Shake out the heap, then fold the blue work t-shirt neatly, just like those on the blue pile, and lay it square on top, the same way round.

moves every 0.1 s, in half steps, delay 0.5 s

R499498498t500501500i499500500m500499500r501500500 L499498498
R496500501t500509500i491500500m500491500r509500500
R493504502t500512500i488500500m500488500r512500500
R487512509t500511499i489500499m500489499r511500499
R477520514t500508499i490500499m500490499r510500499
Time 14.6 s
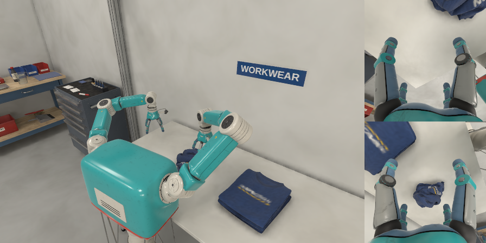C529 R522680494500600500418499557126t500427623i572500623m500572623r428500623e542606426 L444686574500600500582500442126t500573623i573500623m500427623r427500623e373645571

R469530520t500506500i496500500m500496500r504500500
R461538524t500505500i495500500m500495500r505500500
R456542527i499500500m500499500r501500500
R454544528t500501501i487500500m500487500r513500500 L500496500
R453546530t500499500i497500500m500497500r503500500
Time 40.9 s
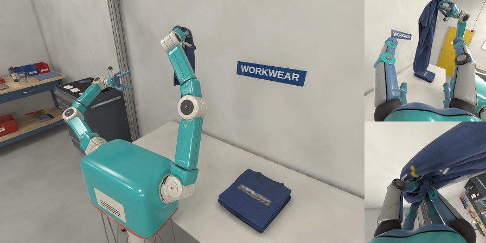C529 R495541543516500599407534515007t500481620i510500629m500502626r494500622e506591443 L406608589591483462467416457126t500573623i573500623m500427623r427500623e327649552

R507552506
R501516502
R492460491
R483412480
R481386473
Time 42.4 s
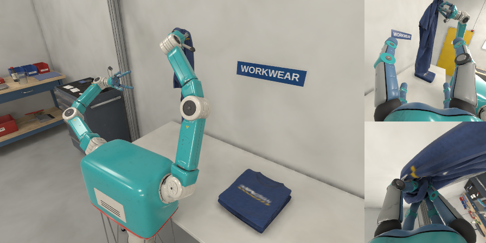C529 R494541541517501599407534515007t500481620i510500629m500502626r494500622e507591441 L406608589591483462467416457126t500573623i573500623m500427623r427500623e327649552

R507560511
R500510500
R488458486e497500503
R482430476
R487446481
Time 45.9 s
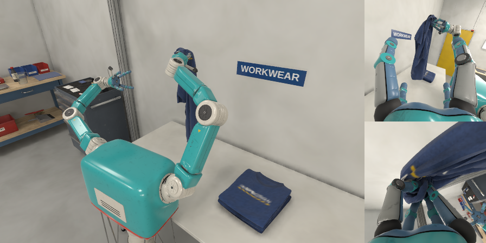C529 R497566544517501599407534515007t500481620i510500629m500502626r494500622e521593433 L406608589591483462467416457126t500573623i573500623m500427623r427500623e327649552

hold
hold
hold
hold
hold
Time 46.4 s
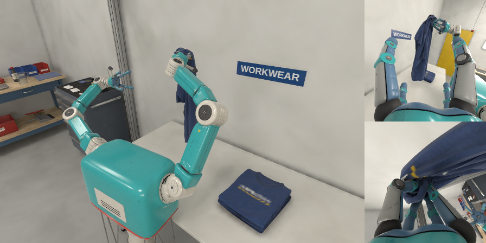C529 R497566544517501599407534515007t500481620i510500629m500502626r494500622e521593433 L406608589591483462467416457126t500573623i573500623m500427623r427500623e327649552

hold
hold
hold
hold
hold
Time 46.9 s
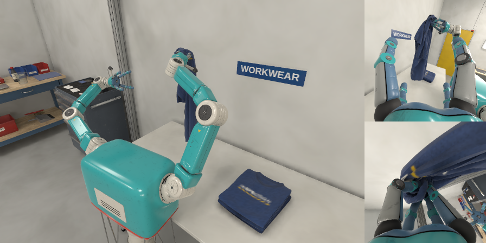C529 R497566544517501599407534515007t500481620i510500629m500502626r494500622e521593433 L406608589591483462467416457126t500573623i573500623m500427623r427500623e327649552

hold
hold
hold
hold
hold
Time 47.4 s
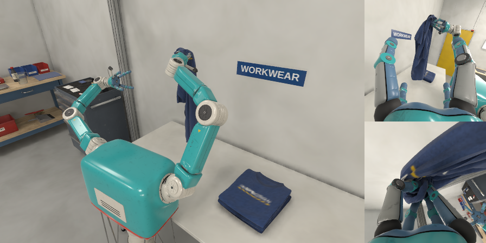C529 R497566544517501599407534515007t500481620i510500629m500502626r494500622e521593433 L406608589591483462467416457126t500573623i573500623m500427623r427500623e327649552

hold
L503500497501500498500t500492500i491500500m500509500r509500500
L510504495501500496500t500488500i488500500m500512500r512500500
L522508490500498494500t500489500i489500500m500511500r511500500
L533512487500496492500t500491499i490500499m500510499r511500499
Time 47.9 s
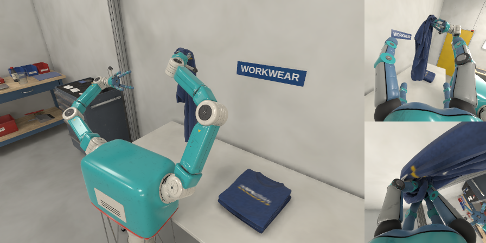C529 R497566544517501599407534515007t500481620i510500629m500502626r494500622e521593433 L406608589591483462467416457126t500573623i573500623m500427623r427500623e327649552

L544516484503494490500t500494500i489500500m500511500r511500500e492498491
L554518481502492488500t500495500i489500500m500511500r511500500e493500494
L559518478502490486500t500495500i488500500m500512500r512500500
L561518479502492486500t500493500i488500500m500512500r512500500
L562514481502492486500t500492500i495500500m500505500r505500500
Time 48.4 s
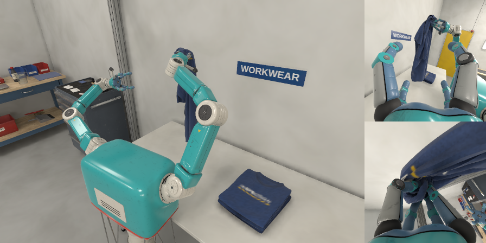C529 R497566544517501599407534515007t500481620i510500629m500502626r494500622e521593433 L409609588591481463465417457109t500562623i561500624m500439624r439500624e327650552

L562510481502492486500t500491500i495500500m500505500r505500500
L563508479502492486500t500492500
L561506479502492486500t500500499i494500499m500506499r506500499
L562502481502490486500t500493499i484500497m500516497r516500497
L562500481502490486500t500498500i497500500m500503500r503500500
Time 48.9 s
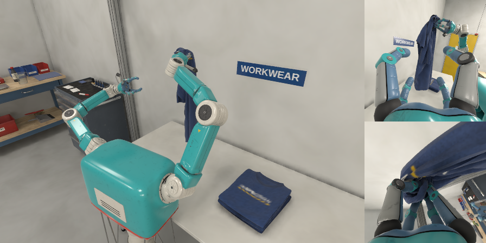C529 R497566544517500599407534515007t500481620i510500629m500502626r494500622e521593433 L423614583590471468458422453083t500552623i545500623m500455623r455500623e326652552

L562496481502492488500t500490499i492500499m500508499r508500499e547538533
L563494479502492488500t500500501i508500501m500492501r492500501e551534530
L562490481502490488500e562540531
L562486481503490489500e570546530
L562484483503492489500t500501500e574538526
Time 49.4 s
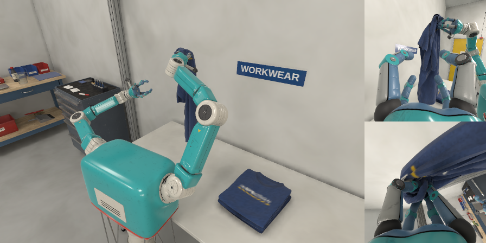C529 R497566544517501599407534515007t500481620i510500629m500502626r494500622e521593433 L441617579588460475453429448065t500543623i536500622m500464622r465500622e333661560

L558478482502492488500e577536521
L553484485501492490500
L541484489500494492500
L526488491502496494500
L514490494501498496500
